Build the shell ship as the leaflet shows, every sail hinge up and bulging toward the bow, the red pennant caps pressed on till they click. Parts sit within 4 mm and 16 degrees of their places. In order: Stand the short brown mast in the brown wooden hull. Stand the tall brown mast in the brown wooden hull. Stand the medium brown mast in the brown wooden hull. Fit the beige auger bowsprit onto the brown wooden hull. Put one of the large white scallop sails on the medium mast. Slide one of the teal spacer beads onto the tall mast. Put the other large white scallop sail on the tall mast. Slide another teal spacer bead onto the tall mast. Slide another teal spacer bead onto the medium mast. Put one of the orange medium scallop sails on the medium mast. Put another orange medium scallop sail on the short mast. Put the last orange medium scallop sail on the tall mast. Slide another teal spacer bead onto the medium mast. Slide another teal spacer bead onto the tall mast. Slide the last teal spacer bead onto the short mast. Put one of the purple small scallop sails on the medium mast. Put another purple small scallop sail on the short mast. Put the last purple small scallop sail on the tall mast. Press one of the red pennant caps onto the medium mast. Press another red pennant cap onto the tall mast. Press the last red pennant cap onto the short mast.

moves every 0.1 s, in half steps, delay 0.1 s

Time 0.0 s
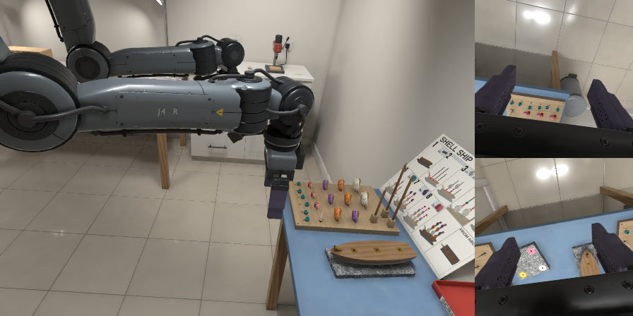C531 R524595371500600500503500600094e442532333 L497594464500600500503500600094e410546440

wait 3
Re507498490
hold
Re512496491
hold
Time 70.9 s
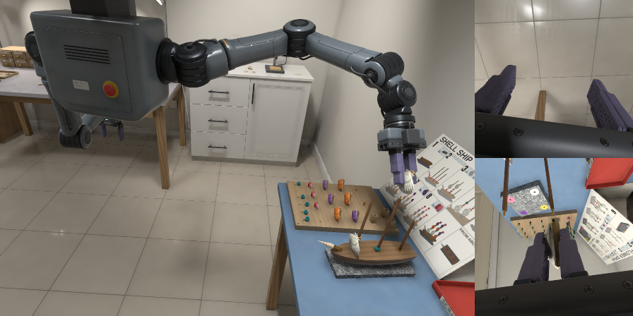C531 R607596392505576436600500508019e550531491 L345683595500600500403500525094e349635505

Re507544500
Re507544498
Re506546492
R500502500e504548488
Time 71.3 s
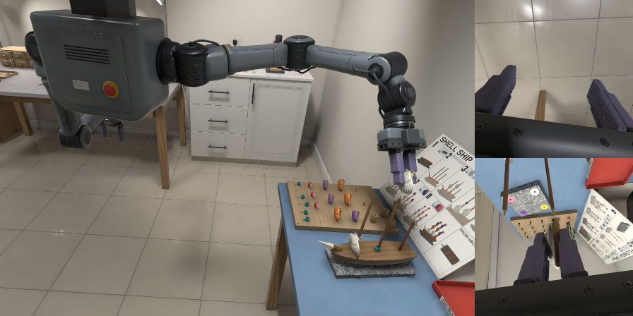C531 R607596392505576436600500508019e551542492 L345683595500600500403500525094e349635505

Re506546489
Re505546486
Re506544482
Re503548480
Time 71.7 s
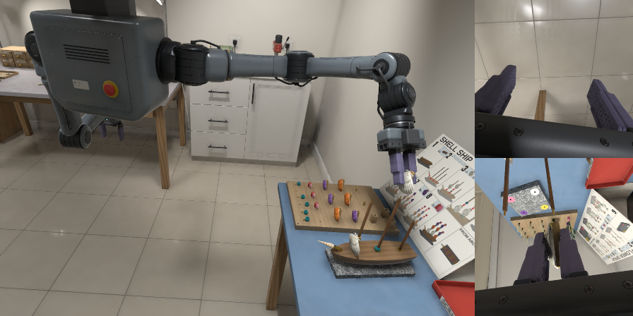C531 R607596392505577436600500508019e552552489 L345683595500600500403500525094e349634505

Re502544477
Re502538477
Re502536474
Re501530476
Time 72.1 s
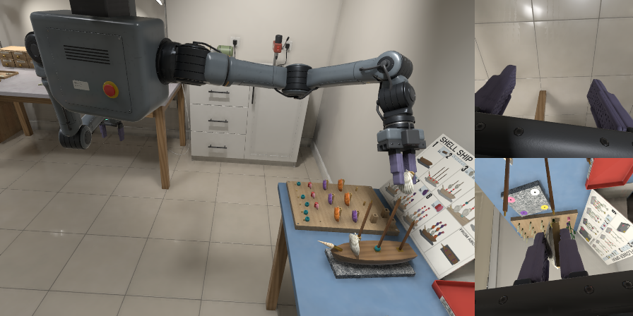C531 R607596392505577436600500508019e553562485 L345683595500600500403500525094e349635505

hold
hold
hold
R500512500
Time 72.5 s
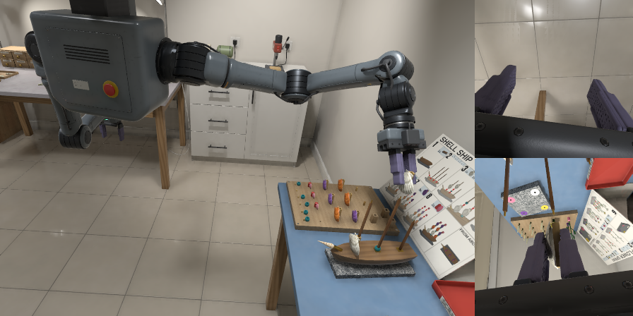C531 R607596392505577436600500508019e553566482 L345683595500600500403500525094e349635505

R498524499e498504509
R497534500e500496517
R499542502e499494522
R502560501500500500500e495496524
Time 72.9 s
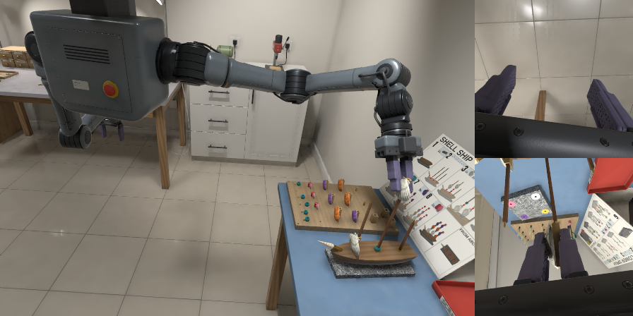C531 R606602392505577436600500508019e552566484 L345683595500600500403500525094e349635505

R500578500e494502521
R499586502
R499586502
R498586499
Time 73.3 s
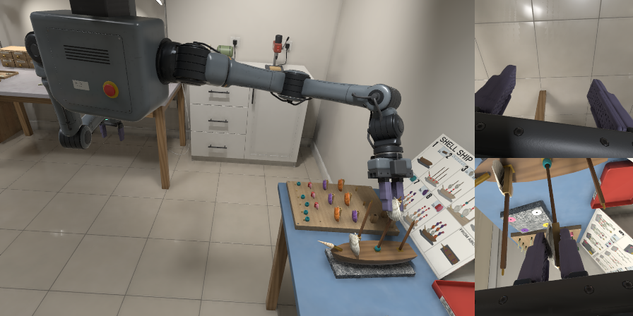C531 R607619392504577436600500508019e551567488 L345683595500600500403500525094e349635505

R500586500
R500586503
R499580502
R500554500
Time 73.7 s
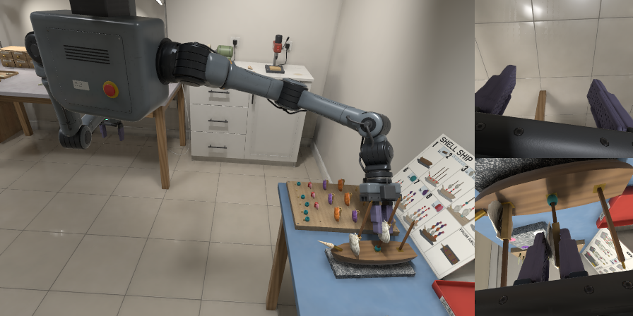C531 R606639392504577436600500507019e549574487 L345683595500600500403500525094e349635505

R502528501500500500514
R502512501
R500504500
hold
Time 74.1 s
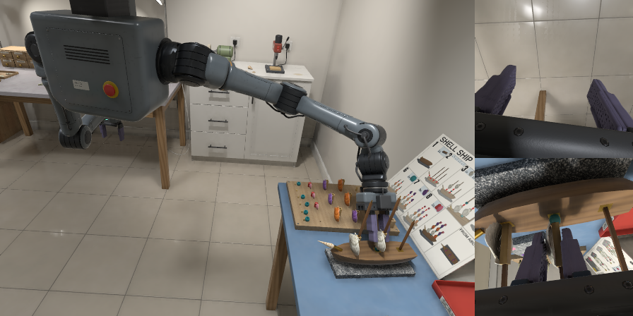C531 R607645392504576436600500507030e549578486 L345683595500600500403500525094e349635505

hold
hold
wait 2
R494496531500496500500
R485492564500490500494
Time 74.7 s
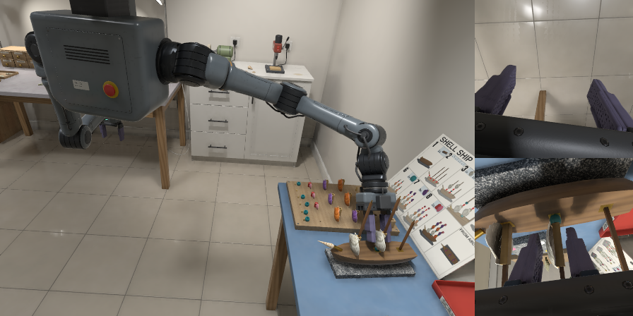C531 R606644393505576436600500508033e549578486 L345683595500600500403500525094e349635505

R465496583500484500500
R446500585500482500500
R435506579500480500500
R432508574500480500500
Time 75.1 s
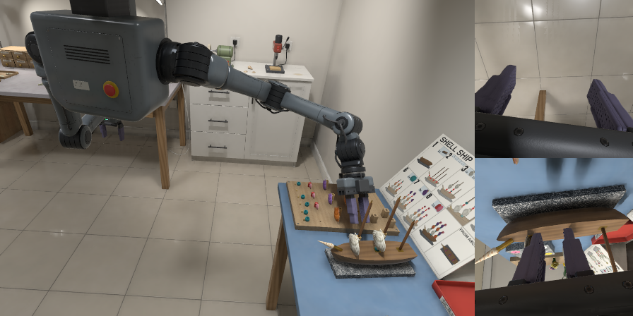C531 R597644411513577437598500520027e539582505 L345683595500600500403500525094e349635505

R427510570500480500500
R425514569500480500500e413516575
R423520565499480502500
R424524561499480502500
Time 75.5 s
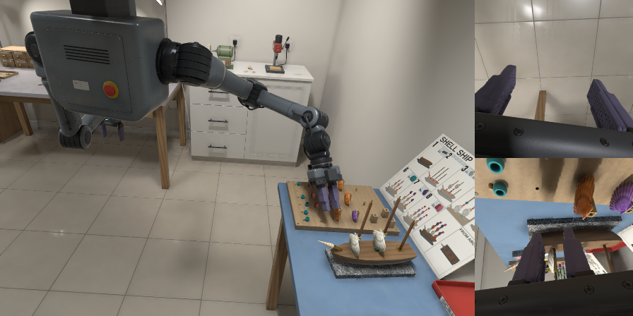C531 R581646427524577440593499536027e520588524 L345683595500600500403500525094e349635505

R435526553500482500500
R450524543500488500500
R473514522500494500500
hold
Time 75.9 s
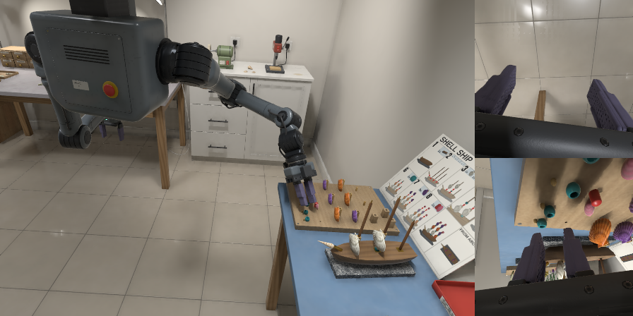C531 R568652438530577443588500547027e501591534 L345683595500600500403500525094e349635505

hold
hold
R502516497
R505532494
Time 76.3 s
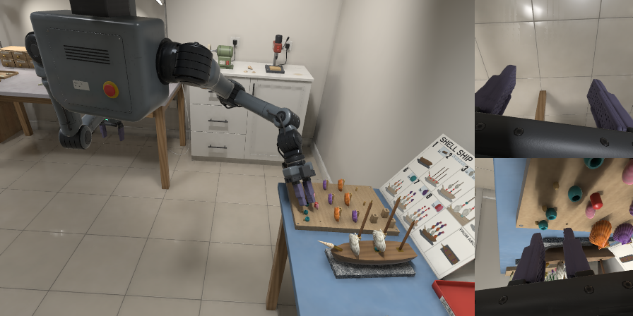C531 R568652438531577443588500547027e499592534 L345683595500600500403500525094e349635505

R507534490
R507530490499500502473
R505520494
R501510498
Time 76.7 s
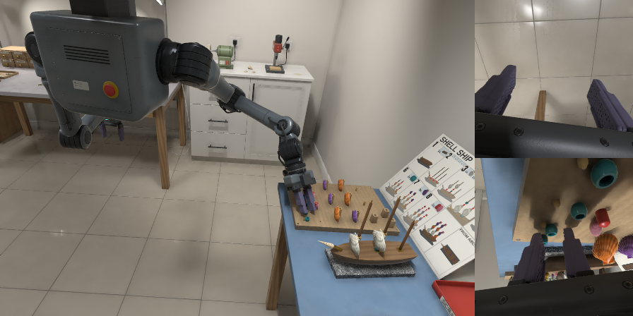C531 R569659436530577443588501547027e500596532 L345683595500600500403500525094e349635505

R500504500
hold
hold
R500500500
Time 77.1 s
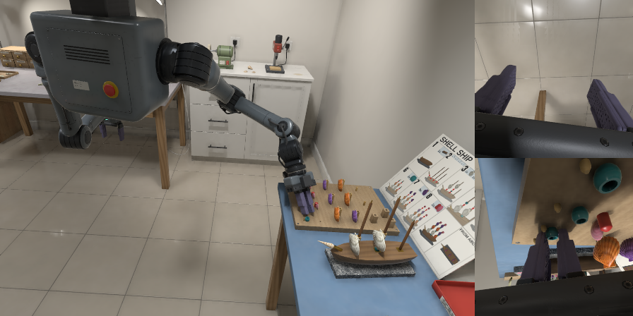C531 R570660436530577443588501547014e500596531 L345683595500600500403500525094e349635505

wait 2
R500486500
R502470497
R514450485500506500500
R527432470500514500500e565458494
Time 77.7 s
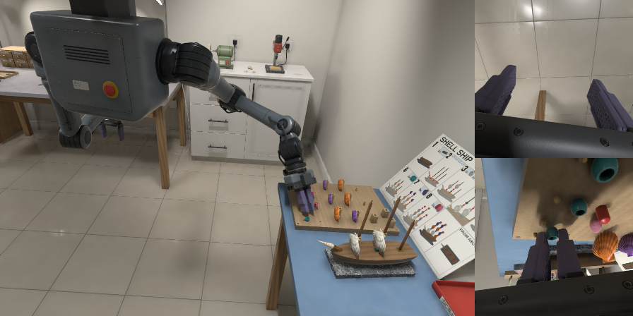C531 R570657436530577443588501547014e500595532 L345683595500600500403500525094e349635505

R540426457502518501500
R547426451500518500500
R547430448500518500500
R545432447500518500500
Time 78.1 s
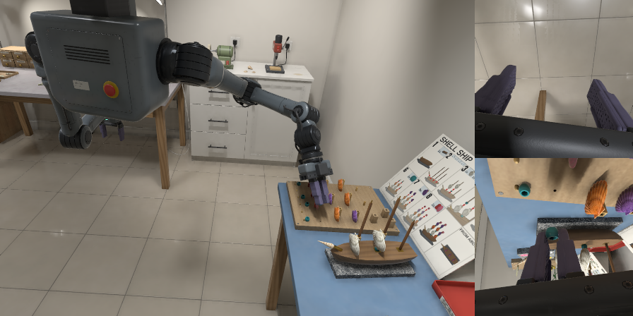C531 R578641427523577440593500536014e517586528 L345683595500600500403500525094e349635505

R547432445500518500500
R549432445500518500500
R549434445500518500500
R548434443500518500500
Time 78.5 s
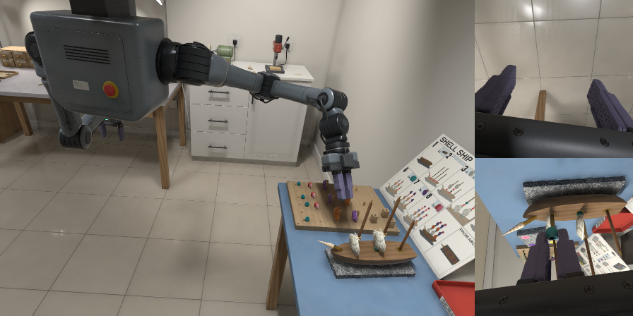C531 R588626415514577438597501522014e534576517 L345683595500600500403500525094e349635505

R548434443500518500500
R548434443498516499500
R548436443500510497500
R548438443
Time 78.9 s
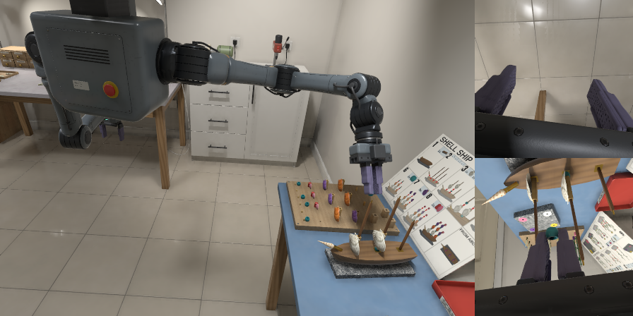C531 R599611402505577436600501509014e547565501 L345683595500600500403500525094e349635505

R541448449
R532464461
R517482480
R505496494
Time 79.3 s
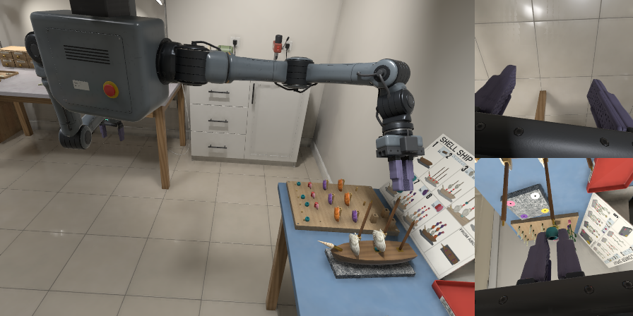C531 R608600391505577436600500507014e553556487 L345683595500600500403500525094e349635505

hold
hold
R499510502499500502500
R496522502
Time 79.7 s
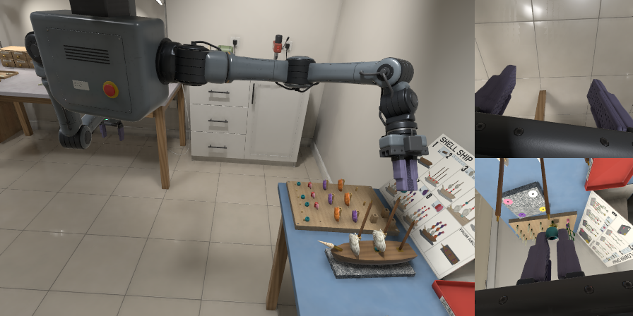C531 R608599390505577436600500508014e553556486 L345683595500600500403500525094e349635505

R496524502
R499520502
R502518501
R501522498
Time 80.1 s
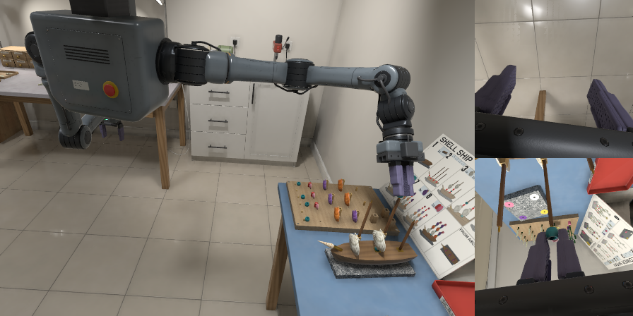C531 R608604390504576436600501507014e553558487 L345683595500600500403500525094e349635505

R500542500
R500564500
R500574500
R500574500
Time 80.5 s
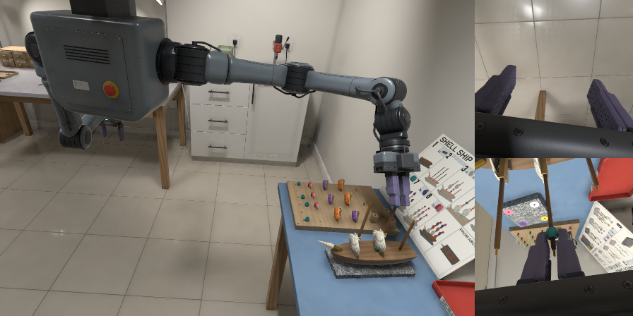C531 R608613390504576436600501507014e552561487 L345683595500600500403500525094e349635505

R500574500
R500570500
R499550502
R499526502500500500513
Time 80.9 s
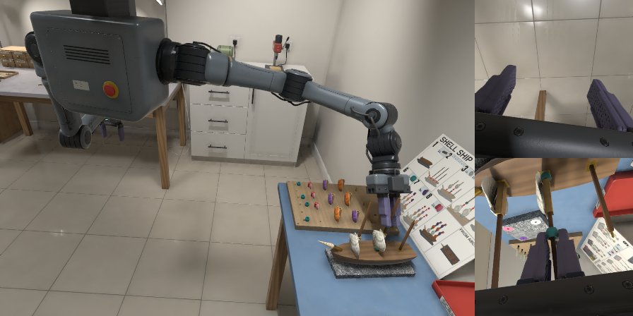C531 R608630390504576436600501507014e552567486 L345683595500600500403500525094e349635505

R500510500
R500504500
R500502500
hold
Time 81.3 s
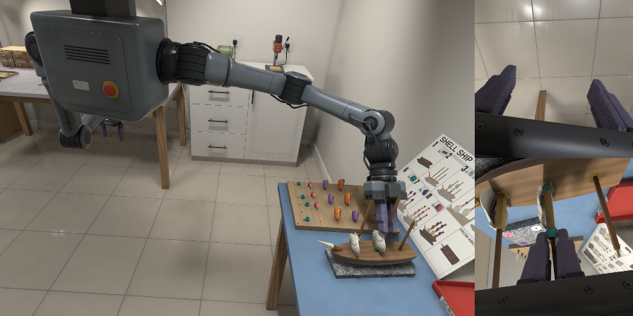C531 R608633390504576436600501507015e551569486 L345683595500600500403500525094e349635505

hold
hold
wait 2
R494496531
R485496564500498500500
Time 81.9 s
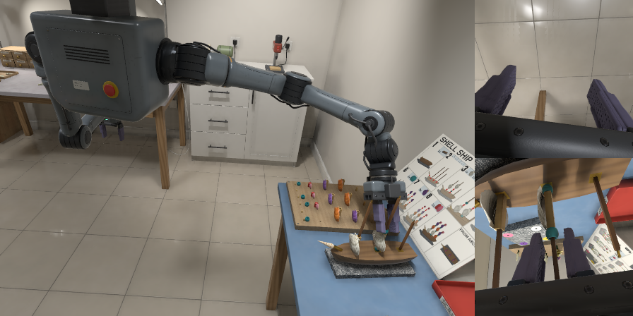C531 R607633390504576436600501507027e551569486 L345683595500600500403500525094e349635505

R469502587500492500500
R460508593500484500500
R455512593500474500500
R454514591500468500500e427526597
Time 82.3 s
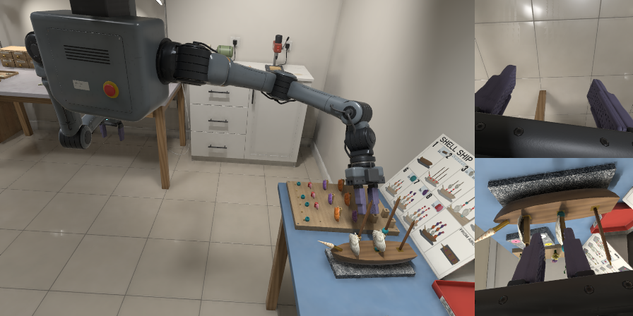C531 R601634410511577437599500517027e543572504 L345683595500600500403500525094e349635505

R456518592502468501500
R457520593502468501500
R457520593499466502500
R456520595500468500500
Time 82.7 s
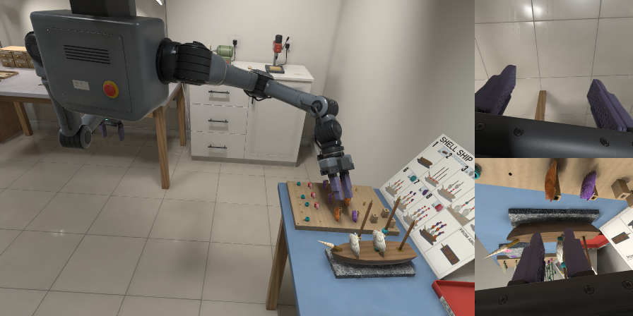C531 R591638431526577442591500542027e526578525 L345683595500600500403500525094e349635505

R456522595500468500500
R457524593500466500500
R459524594500466500500e396508542
R456526595500466500500e393504535
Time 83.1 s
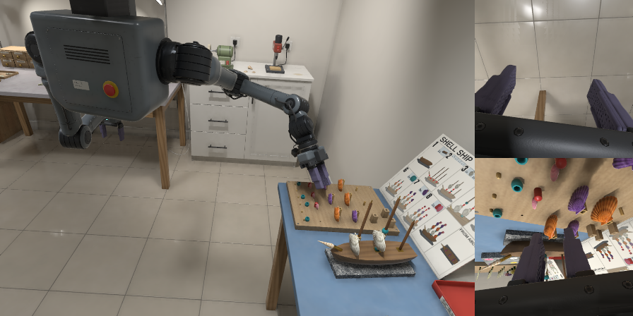C531 R581643452541577451577500564027e503582538 L345683595500600500403500525094e349635505

R459528594500466500500
R459530591500468500500
R465530579500474500500
R476528562500480500500
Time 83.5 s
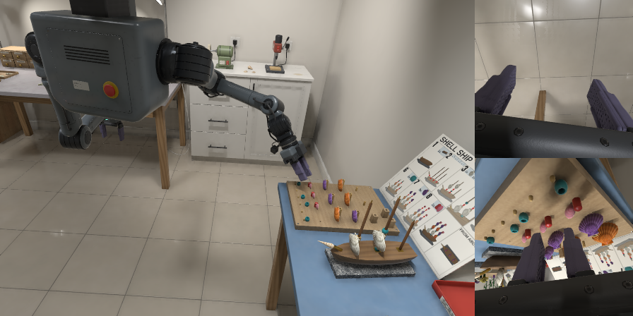C531 R572649473552577462558500581027e479584544 L345683595500600500403500525094e349635505

R489516534500488500500
R497504510
hold
hold
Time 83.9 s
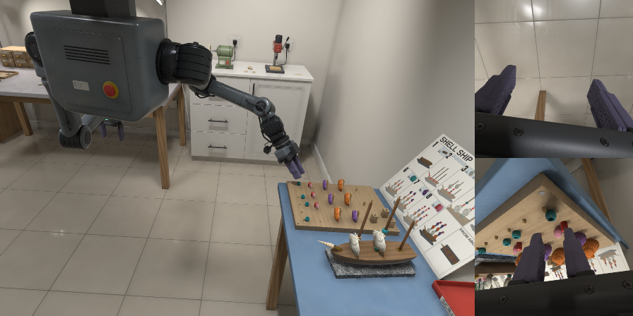C531 R570652480554577466552500585027e469585543 L345683595500600500403500525094e349635505

R505516496
R509530494
R509532494
R506530495500502500473
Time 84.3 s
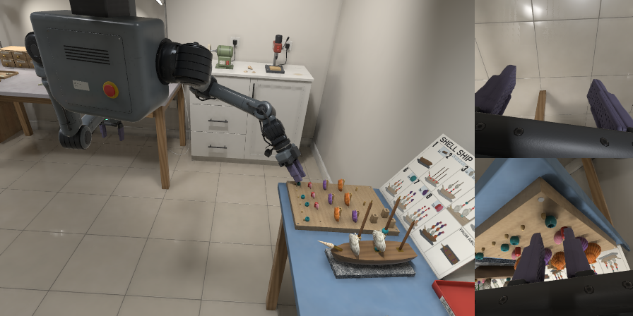C531 R571656479554577466553500585027e470588542 L345683595500600500403500525094e349635505

R505522496
R504510498
hold
R500502500
